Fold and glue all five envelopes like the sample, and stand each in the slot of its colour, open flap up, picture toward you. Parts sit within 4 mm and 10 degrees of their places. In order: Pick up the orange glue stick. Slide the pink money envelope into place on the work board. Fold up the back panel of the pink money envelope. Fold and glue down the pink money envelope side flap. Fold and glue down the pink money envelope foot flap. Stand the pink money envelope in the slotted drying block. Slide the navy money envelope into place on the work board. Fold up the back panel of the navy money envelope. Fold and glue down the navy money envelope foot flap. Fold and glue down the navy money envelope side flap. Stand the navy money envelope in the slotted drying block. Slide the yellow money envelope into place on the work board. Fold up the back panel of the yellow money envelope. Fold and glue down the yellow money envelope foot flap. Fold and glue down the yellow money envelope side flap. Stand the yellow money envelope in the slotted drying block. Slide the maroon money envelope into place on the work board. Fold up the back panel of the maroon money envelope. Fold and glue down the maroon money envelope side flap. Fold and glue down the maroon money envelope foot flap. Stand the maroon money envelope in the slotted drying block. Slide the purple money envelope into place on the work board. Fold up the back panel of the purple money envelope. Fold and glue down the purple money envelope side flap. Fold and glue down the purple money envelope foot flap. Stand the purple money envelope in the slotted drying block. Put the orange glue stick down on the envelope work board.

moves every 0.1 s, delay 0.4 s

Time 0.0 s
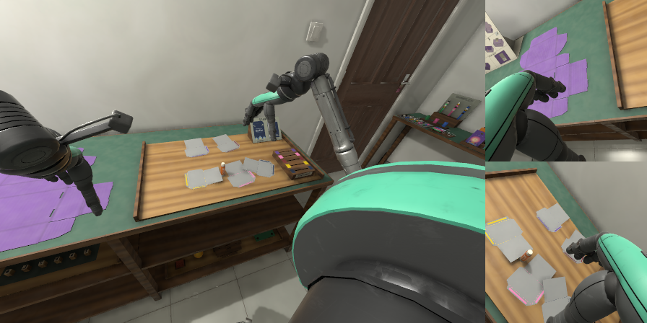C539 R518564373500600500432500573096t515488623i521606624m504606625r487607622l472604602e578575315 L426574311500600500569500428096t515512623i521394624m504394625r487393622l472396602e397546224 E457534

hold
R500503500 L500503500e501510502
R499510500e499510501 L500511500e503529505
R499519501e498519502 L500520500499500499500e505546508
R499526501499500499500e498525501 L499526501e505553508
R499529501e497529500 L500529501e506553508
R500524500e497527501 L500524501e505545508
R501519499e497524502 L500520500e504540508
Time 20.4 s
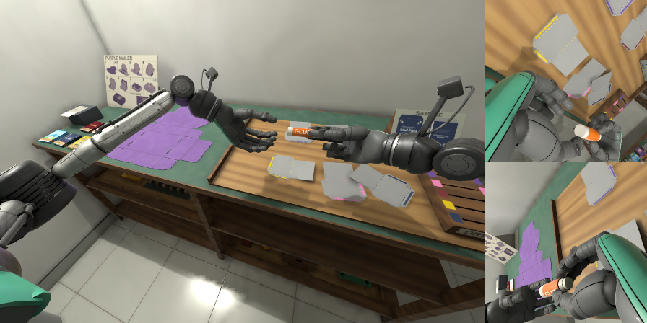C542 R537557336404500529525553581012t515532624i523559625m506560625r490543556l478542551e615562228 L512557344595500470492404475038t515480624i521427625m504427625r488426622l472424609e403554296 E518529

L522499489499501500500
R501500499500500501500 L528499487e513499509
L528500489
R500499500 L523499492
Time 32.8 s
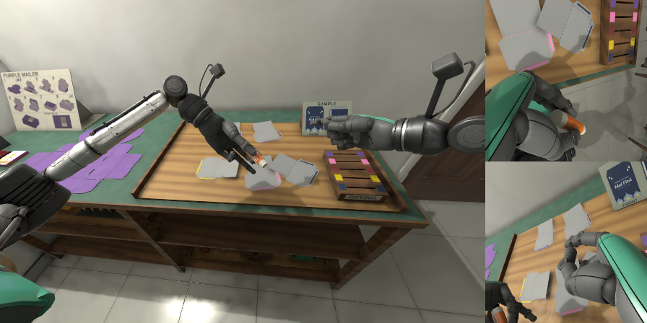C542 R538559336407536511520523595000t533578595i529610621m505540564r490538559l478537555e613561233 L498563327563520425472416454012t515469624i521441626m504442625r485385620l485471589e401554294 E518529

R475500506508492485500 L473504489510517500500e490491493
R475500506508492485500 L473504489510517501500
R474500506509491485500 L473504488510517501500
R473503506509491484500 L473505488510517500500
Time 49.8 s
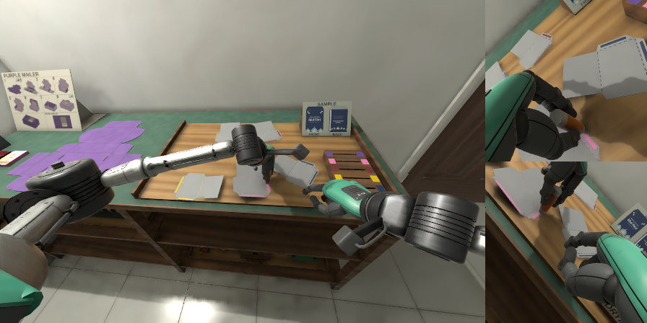C542 R542596309495598517473482595000t533578595i529610622m505540564r490538559l478537555e619551226 L511598343508600501474503404012t515469624i521441626m504442625r484364606l485473576e417558302 E518529

L500503494500504500500
L501503494500504500500
L500503494499504501500
L500503494499504501500
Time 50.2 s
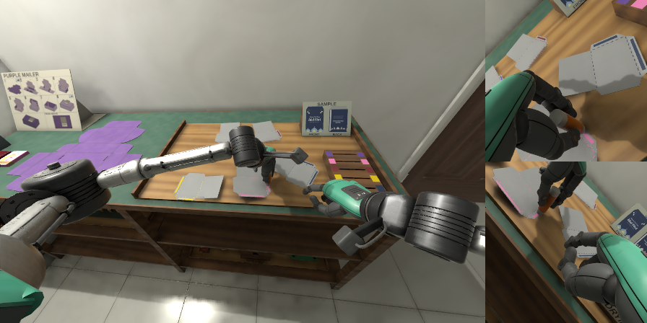C542 R542596309495598517473482595000t533578595i529610622m505540564r490538559l478537555e619551226 L511598342507600501469503405012t515469624i521441626m504442625r484364606l485473576e416558302 E518529

L500503495499503500500
L500503495500503500500
L500503494500504500500
L500503494499504500500
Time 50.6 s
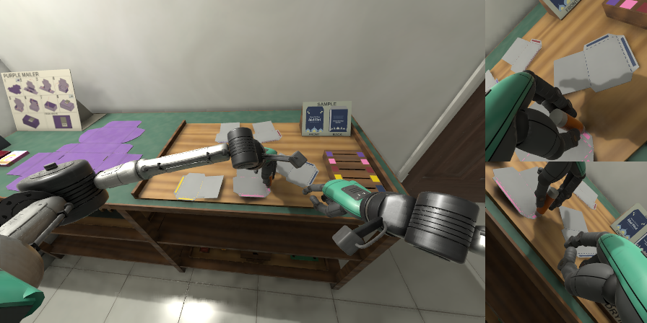C542 R542596309495598517473482595000t533578595i529610622m505540564r490538559l478537555e619551226 L511598339507600501463503407012t515469624i521441626m504442625r484364606l485473576e415558301 E518529

L499503495499504500500
L500502495500504500500
L500497496
L499492497499502501500
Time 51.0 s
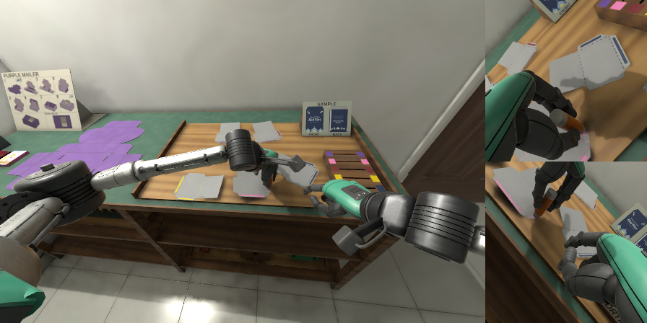C542 R542596309495598517473482595000t533578595i529610622m505540564r490538559l478537555e619551226 L511598337507600501459504409012t515469624i521441626m504442625r484364606l485473576e413558301 E518529

L498492498500506500500
L496495496500512500500
L495498495500516500500
L495498495500516500500
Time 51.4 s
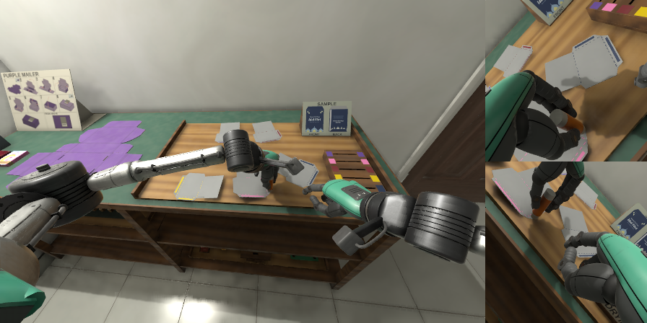C542 R542596309495598517473482595000t533578595i529610622m505540564r490538559l478537555e619551226 L511597336507600500455503411012t515469624i521441626m504442625r484364606l485473576e412558300 E518529

L495499495500516499500
L495499495500516499500e488492495
L496499495500516500500
L496499494499516500500
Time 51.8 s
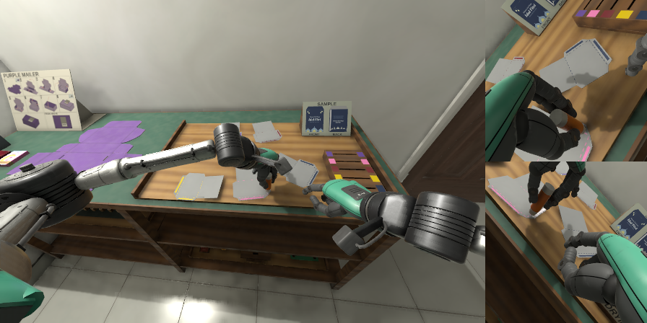C542 R542596309495598517473482595000t533578595i529610622m505540564r490538559l478537555e619551226 L510595334507600499440503420012t515469624i521441626m504442625r484364606l485473576e409556299 E518529

L495499495499516500500
L495498495500515500500
L497498497500509500500
hold
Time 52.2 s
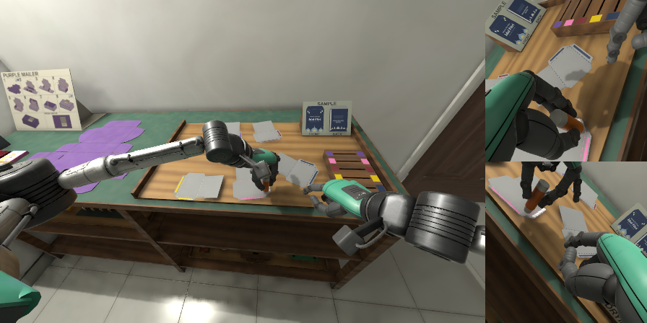C542 R542596309495598517473482595000t533578595i529610622m505540564r490538559l478537555e619551226 L508595332506600497423503437012t515469624i521441626m504442625r484364606l485473576e404553297 E518529

hold
hold
hold
L500506498
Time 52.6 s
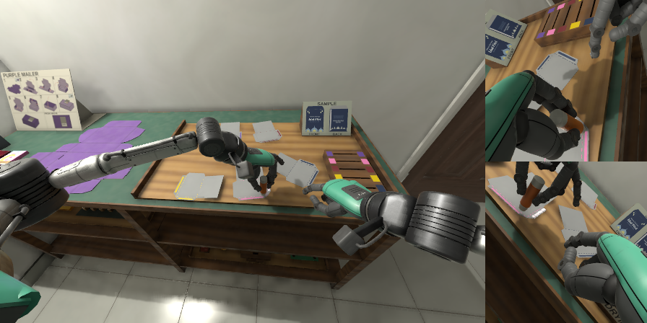C542 R542596309495598517473482595000t533578595i529610622m505540564r490538559l478537555e619551226 L506594330506600496413503451012t515469624i521441626m504442625r484364606l485473576e402552295 E518529

L501511497500501500500
L501511498
L500507500
L497504500501502500500
L495503500500503500500
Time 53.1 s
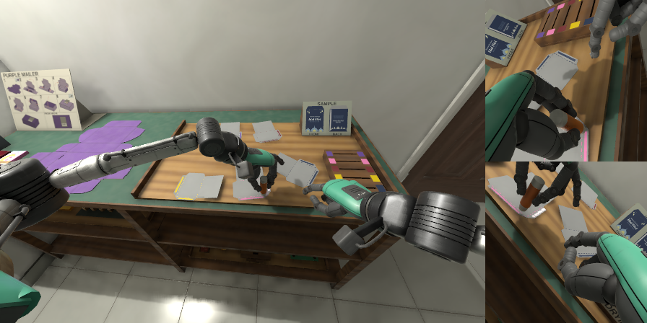C542 R542596309495598517473482595000t533578595i529610622m505540564r490538559l478537555e619551226 L506595330506600496413503450012t515469624i521441626m504442625r484364606l485473576e402552295 E518529

R500500500 L494503500500504500500
L494503500500504501500
L494503500500504501500
L493504500499504501500
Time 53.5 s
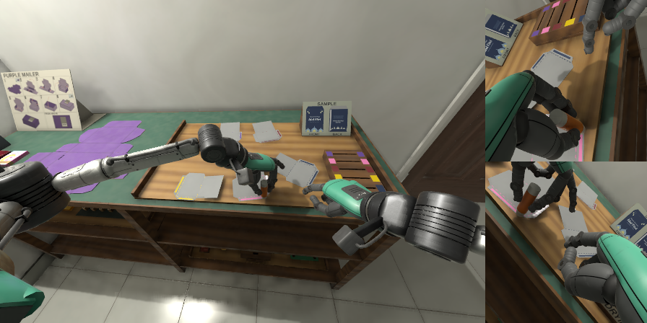C542 R542596309495598517473482595000t533578595i529610622m505540564r490538559l478537555e619551226 L507598329506600496412503452012t515468624i521441626m504442625r484364606l485473576e402553295 E518529

L493504500499505500500
L493503500499505500500
L493503500500504501500
L494503500500504501500
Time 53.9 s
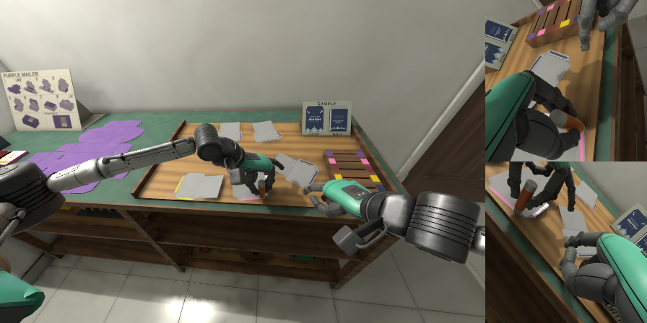C542 R542596309495598517473482595000t533578595i529610622m505540564r490538559l478537555e619551226 L505597329506600496409504458012t515468624i521441626m504442625r484364606l485473576e400552294 E518529

L494503499500504501500
L494503500499505500500
L494503500499505500500
L494503500500504501500
